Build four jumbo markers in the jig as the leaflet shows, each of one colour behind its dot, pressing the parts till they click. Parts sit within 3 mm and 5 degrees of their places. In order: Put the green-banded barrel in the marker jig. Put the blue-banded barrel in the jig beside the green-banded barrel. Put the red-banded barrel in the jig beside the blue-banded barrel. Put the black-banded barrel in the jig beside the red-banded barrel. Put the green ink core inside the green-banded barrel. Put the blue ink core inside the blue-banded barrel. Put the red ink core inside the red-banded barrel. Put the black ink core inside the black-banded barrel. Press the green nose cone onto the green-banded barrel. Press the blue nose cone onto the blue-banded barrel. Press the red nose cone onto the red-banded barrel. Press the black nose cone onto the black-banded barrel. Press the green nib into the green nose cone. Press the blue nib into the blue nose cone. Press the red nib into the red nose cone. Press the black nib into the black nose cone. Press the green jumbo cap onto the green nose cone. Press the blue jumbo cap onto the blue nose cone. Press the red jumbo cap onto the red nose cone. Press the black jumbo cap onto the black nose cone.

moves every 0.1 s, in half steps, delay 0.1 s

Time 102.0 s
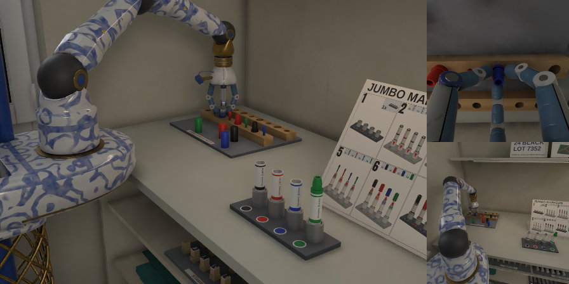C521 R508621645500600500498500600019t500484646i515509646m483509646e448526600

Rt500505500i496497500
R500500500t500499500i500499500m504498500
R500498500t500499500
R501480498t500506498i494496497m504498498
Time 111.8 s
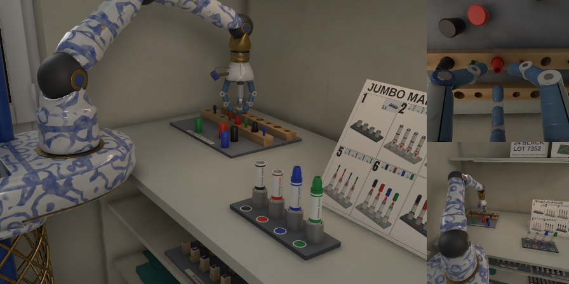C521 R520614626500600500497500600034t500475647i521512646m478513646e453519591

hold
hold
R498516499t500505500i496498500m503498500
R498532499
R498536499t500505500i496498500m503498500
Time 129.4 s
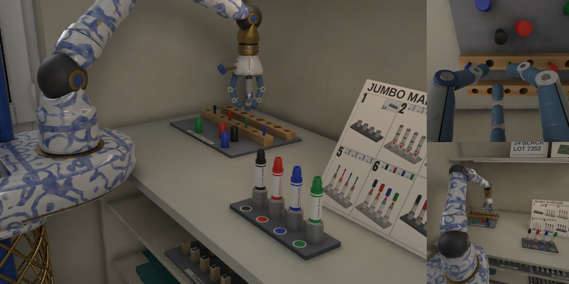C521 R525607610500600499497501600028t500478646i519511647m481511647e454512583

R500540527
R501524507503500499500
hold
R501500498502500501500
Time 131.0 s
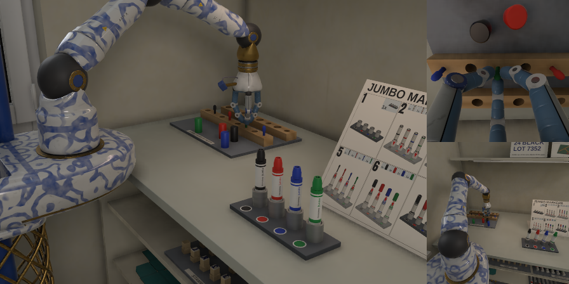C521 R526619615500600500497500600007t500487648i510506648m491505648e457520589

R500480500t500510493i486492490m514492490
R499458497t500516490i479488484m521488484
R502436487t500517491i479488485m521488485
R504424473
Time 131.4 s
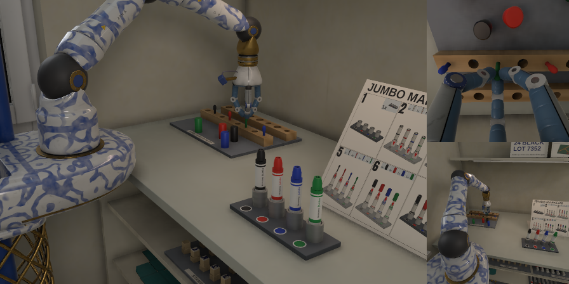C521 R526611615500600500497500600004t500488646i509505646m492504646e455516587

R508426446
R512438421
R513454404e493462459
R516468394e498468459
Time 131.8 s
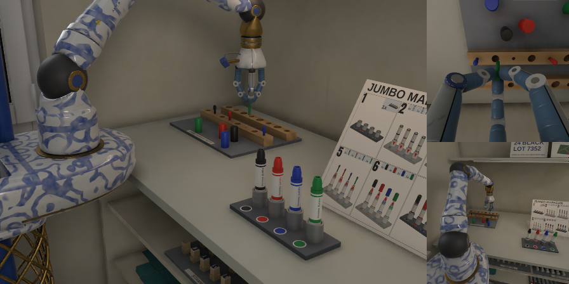C521 R528598599500600500498500600004t500489646i509505646m492504646e453507578

R517476392e503474457
R518480389e506478456
R517480388e508480457
R516480390500500500500e509484458
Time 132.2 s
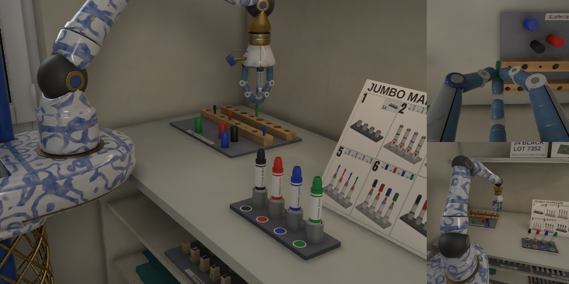C521 R531593576500600500498500600004t500489646i509505646m492504646e454502569

R516482390
R518482389
R518482389
R518482391
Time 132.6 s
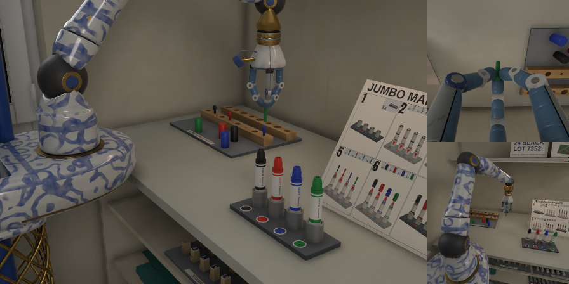C521 R533590555500600501497499600004t500489646i509505646m492504646e456500561

R516480390
R516480390
R518482391
R518482391e529512463
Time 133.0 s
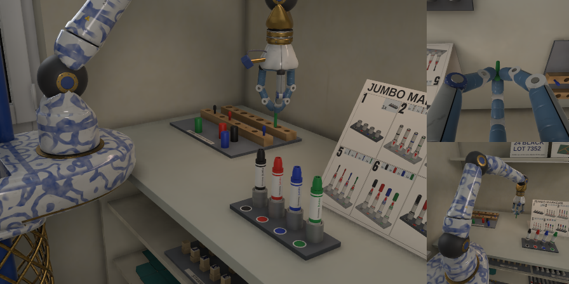C521 R536586531499600501497499600004t500489646i509505646m492504646e460500552

R517482388t500516491i480487485e530516461
R517482388e531518455
R516482390e532522449
R518482391e533526445
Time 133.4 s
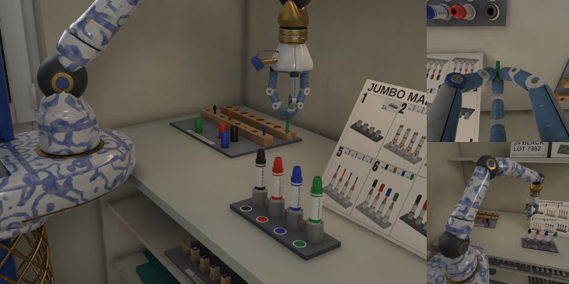C521 R540582507499600500498500600004t500488646i509505646m492504646e467503543

R516482390e533530441
R517482388501498498500e532534433
R517484388
R516490390
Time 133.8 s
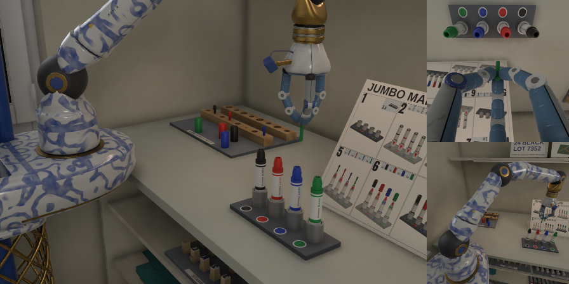C521 R543577481499600501497499600004t500488646i509505646m492504646e476512525

R515504396
R513516409
R511528436
R507532468
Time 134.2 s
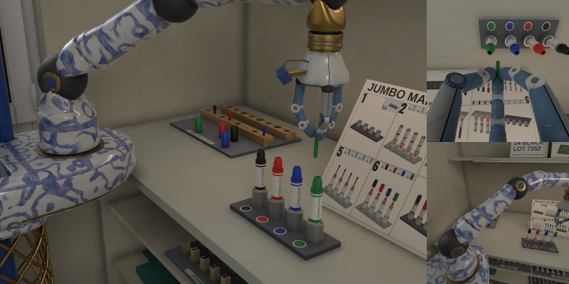C521 R546580462499600501497499600004t500488646i509505646m492504646e481524509

R503522488
hold
hold
R499498502
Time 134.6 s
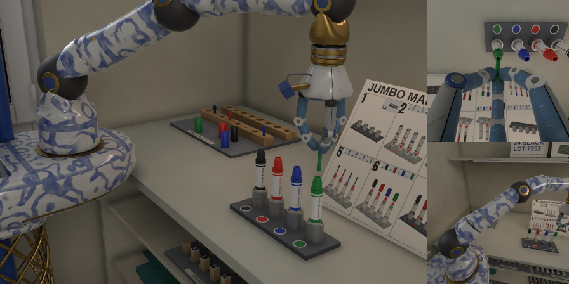C521 R546583460499600501497499600004t500488646i509505646m492504646e481526508

hold
hold
R500506504494502499500
R499510506489502499500
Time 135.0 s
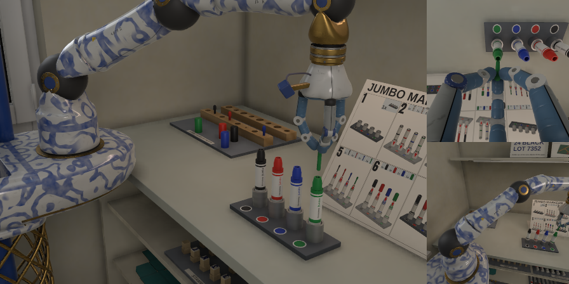C521 R546584460500600499497501600004t500488646i509505646m492504646e481524510

R499512506
R499512502
R500512500
R500512500i481486486m520489486
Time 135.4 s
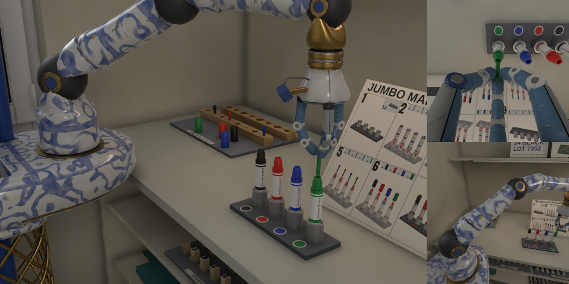C521 R546586461500600496498504600004t500488646i509505646m492504646e481523513

R500520500
R500526500
R502534501
R501540498
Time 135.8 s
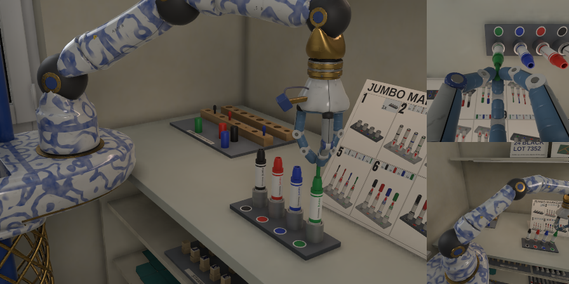C521 R546591461500600496497504600004t500488646i509505646m492504646e481523513

R501534498
R500524500
R500518500
R500516500
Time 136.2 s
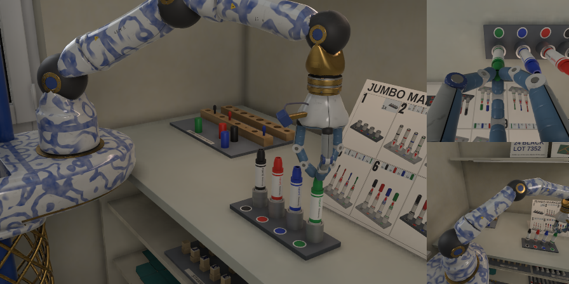C521 R546597461500600496497504600004t500488646i509505646m492504646e482525513

R500516500
hold
hold
R501510498t500508496i490493494m510494494e506508505
R500506500t500499500i499500500m501500500e505506504
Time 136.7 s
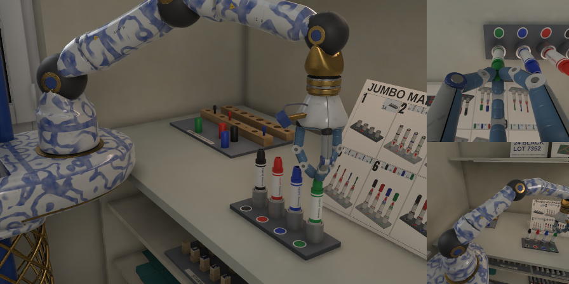C521 R546597461500600496497504600004t500488646i509505646m492504646e483525514

R500504500i501500500m499500500
R500496500t500499500i501501500m499501500
R500478500t500499500i501501500m498501500
R500458504t500498499i502501499
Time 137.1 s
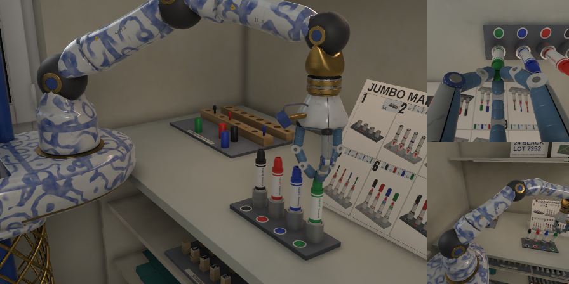C521 R546597461499600496497504600008t500486646i511506647m491505646e483525514

R497446521t500491500i508505500m491505500
R496446545m491505500
R494460577t500495500
R492480598t500499500
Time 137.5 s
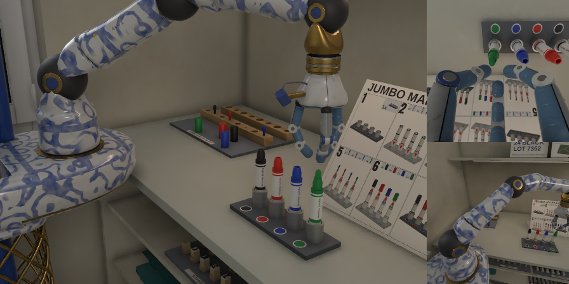C521 R545586467500600496498504600025t500478646i518510647m483510646e479517520

R491500609
R490512611e478466574
R490516613502500501500e479474570
R491518614
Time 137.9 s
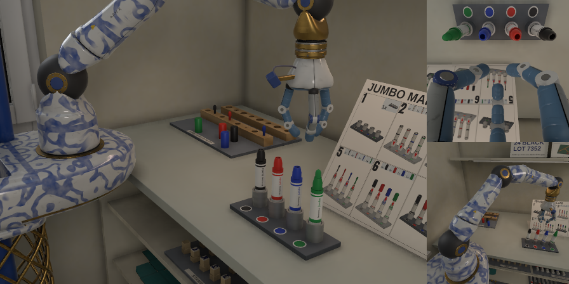C521 R544586490500600496497504600028t500478646i519511647m481511646e474509536

R490520611504500502500
R490518611
R490518611
R490518611
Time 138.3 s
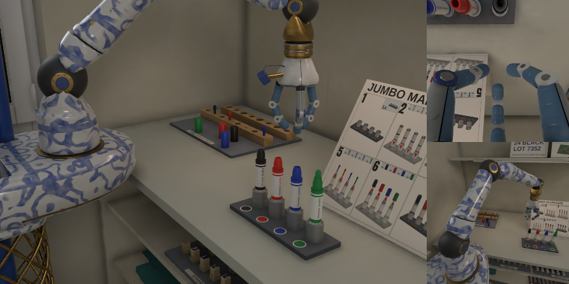C521 R543590512500600497498503600028t500478646i519511647m481511646e470506545

R490520611e484498550
R491520609502500501500e486502551
R490518611504500502500e486504547
R490518611
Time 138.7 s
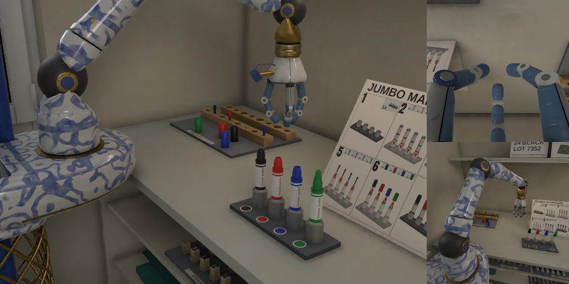C521 R541594535500600498498502600028t500478646i519511647m481511646e466505556

R492518612
R493520610
R490520611
R489520610
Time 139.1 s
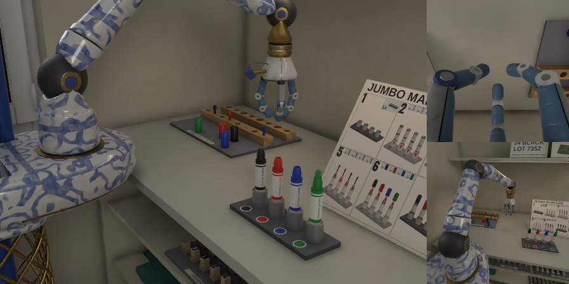C521 R540599562500600499498501600028t500478646i519511647m481511646e463508567

R490522611503500499500e492522547
R492528607e497530547
R492538598e500534545
R492546585
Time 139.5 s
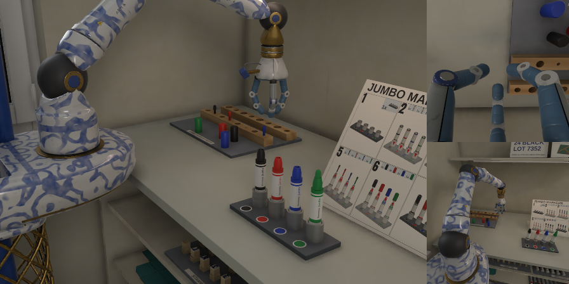C521 R538604586500600499498501600028t500478646i519511647m481511646e462514577

R494546557
R499540529
R500524509
R499508502
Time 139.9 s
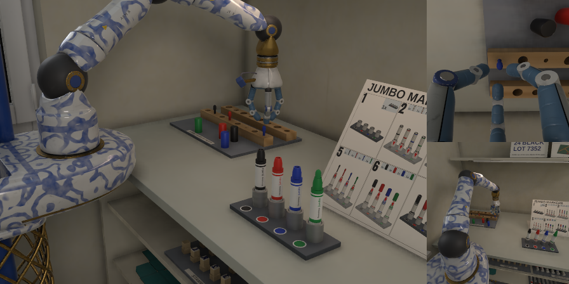C521 R538614596500600499498501600028t500478646i519511647m481511646e464519581

hold
hold
R498512499t500502500i497498500m502499500
R498524499t500504500i495497500m504498500
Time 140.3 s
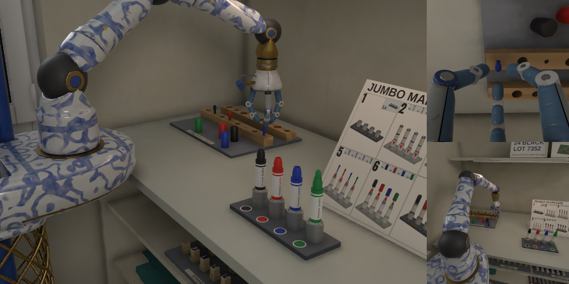C521 R538614596501600500498500600028t500478646i519511647m481511646e464519581

R498526499t500504500
R498520499t500504500i495497499m504498500
Rt500504500i495497499m504498500
Rt500504500i496497500m504498500
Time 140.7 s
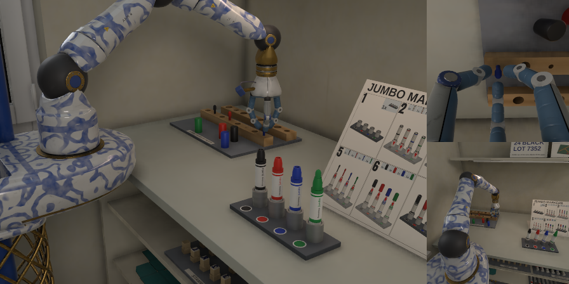C521 R537619596501600500498500600017t500483646i514508647m485509647e465520582

R500500500t500504500i496498500m504497500
Rt500504500i496498500m504497500
Rt500504500i496498500m504497500
R500496500t500502499i497498498m504498498
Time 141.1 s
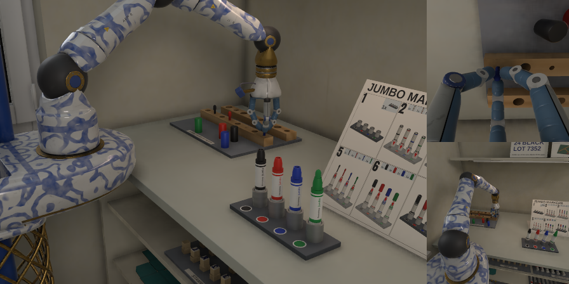C521 R537619596501600500498500600008t500487647i510506647m489506647e465520582

R500478500t500508496i489493493m512493493
R501456498t500514492i481489487m519489487
R500434487t500516490i480489485m520488485
R501422471t500516491i480490486
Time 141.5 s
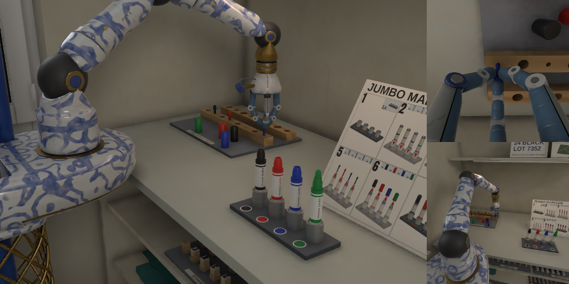C521 R537613596501600500498500600005t500488646i508504646m491505646e463516580

R503426444e485462471
R502438419e488462465
R502454401e494464457
R504466391e500470453
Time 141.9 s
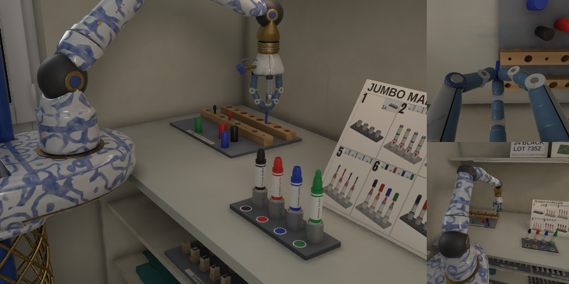C521 R537600585501600500498500600004t500489646i508504646m491505646e460510575

R504474386e504476455
R503478388
R503480388
R504480386
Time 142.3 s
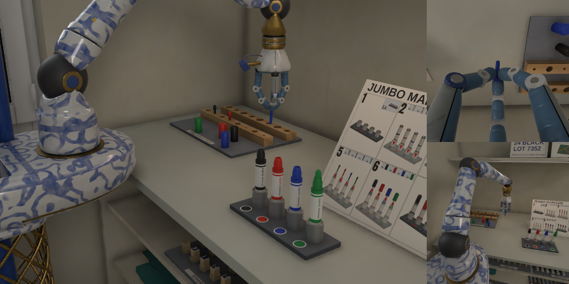C521 R537593559501600500498500600004t500489646i508504646m491505646e460503562

R504480386
R503480388
R503478388
R504478386500500500500e517502460
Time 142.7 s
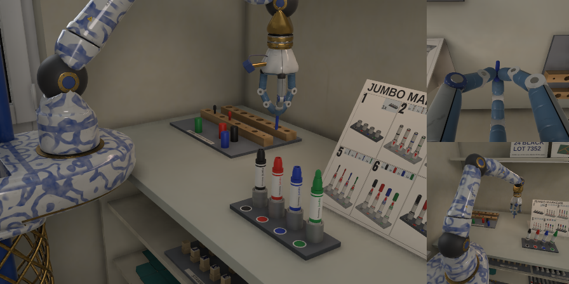C521 R538589537500600500498500600004t500489646i508504646m491505646e462501554

R502480385e519506460
R503480388
R503480388
R504480386
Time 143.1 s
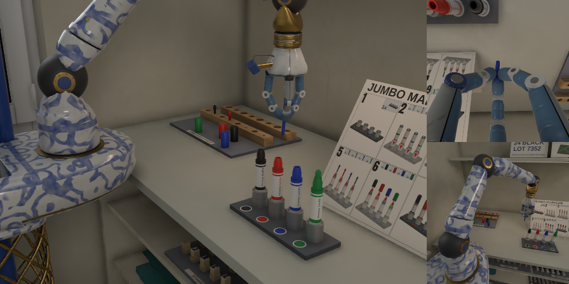C521 R538584510500600500498500600004t500489646i508504646m491505646e467503542

R504480386
R501482387
R502490392
R503500402i481490487m518487486
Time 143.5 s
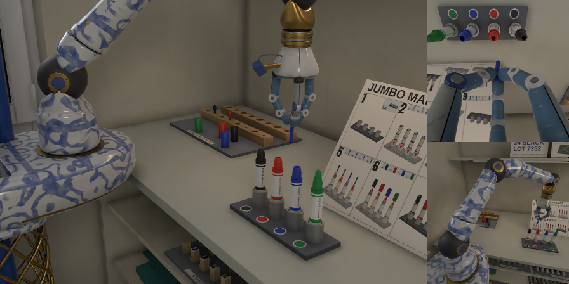C521 R538580486499600500498500600004t500489646i508504646m491505646e472507529

R503512430
R501522461
R501516485
hold
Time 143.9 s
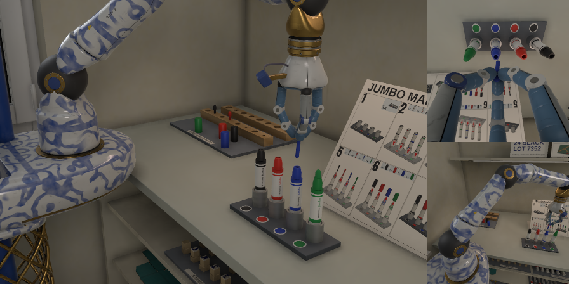C521 R538583473499600500498500600004t500489646i508504646m491505646e475511523

R500502500
hold
Re503502508
R498502504495500496500
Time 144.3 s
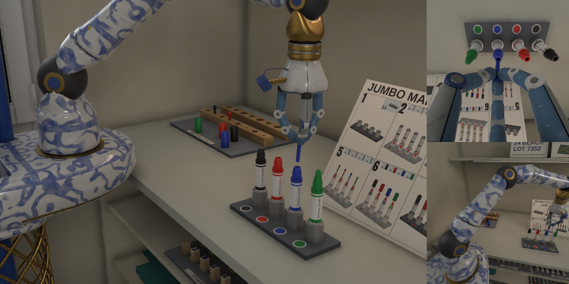C521 R538584472499600500498500600004t500489646i508504646m491505646e475512523

R497508507493500492500
R495510506
R497510501
R501512498
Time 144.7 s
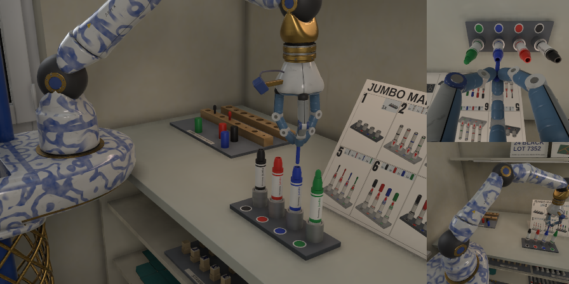C521 R538585473503600497498503600004t500489646i508504646m491505646e473509526

R500512500
R500518500
R502526501
R502536501
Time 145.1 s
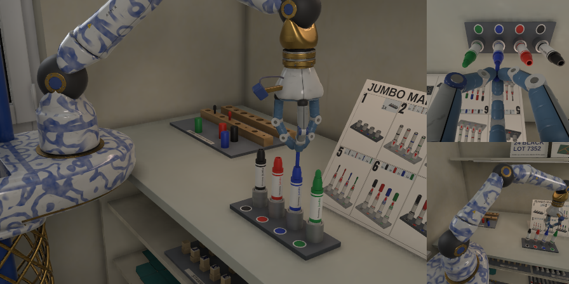C521 R538589473503600497498503600004t500489646i508504646m491505646e474510526

R500538500
R500534500
R501526498498500499500
R500518500
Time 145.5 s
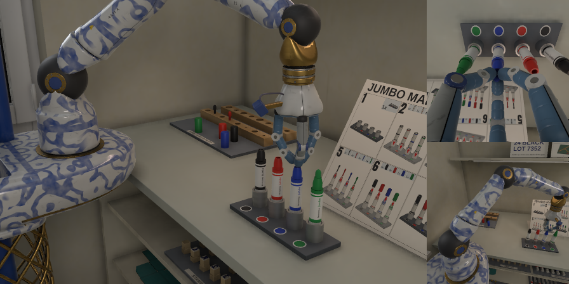C521 R538596473503600497498503600004t500489646i508504646m491505646e476512526

R500516500
R500516500
hold
Ri482491488m518487487
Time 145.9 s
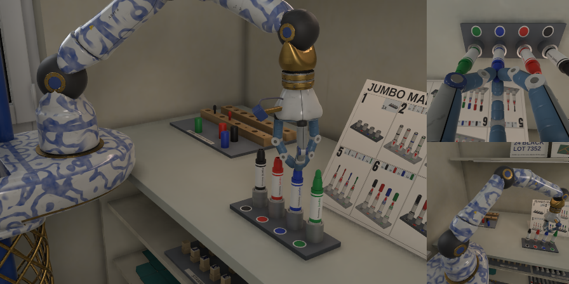C521 R538597473503600496498504600004t500489646i507504645m491505645e476512526

hold
Rt500512494i486493492m514490491
R500510500t500504498i495497498m505497498
R500506500t500499500i501500500m499500500
R502502501t500499500i501500500m499500500
R502496501t500498500i501501500m499501500
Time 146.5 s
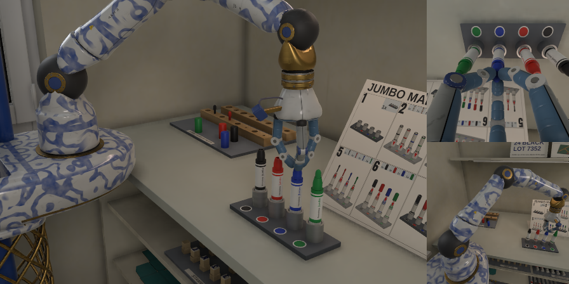C521 R538597473503600496498504600006t500488646i508504646m490506646e476512526

R500476500t500498500i502501500m499501500
R498456504t500494500i506504500m495503500
R495444524t500492500i509505500m493504500
R492444549i508505501e475470532
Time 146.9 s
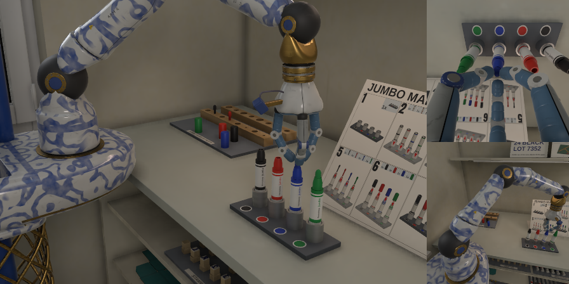C521 R538593473503600496498504600013t500484646i511506646m487507646e475510526

R485460577e469466550
R483480599e464466556
R482498611501500503500e462468555
R481510613e464474551
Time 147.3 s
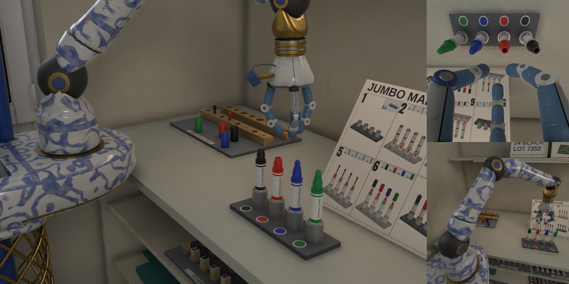C521 R535584492504600496498504600027t500478646i519511646m481510646e465501539

R481514613m499501500e465480550
R479516612503500504500e467484546
R482516611e471486541
R482516611e472488540
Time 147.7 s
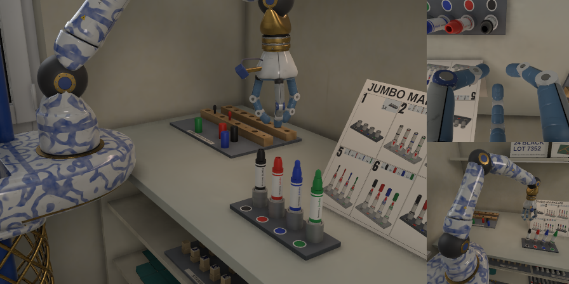C521 R531587516502600497498503600028t500478646i519511646m481511646e458497549

R481516613e473492538
R481516613e475496537
R480516610504500502500e478498536
R480516610
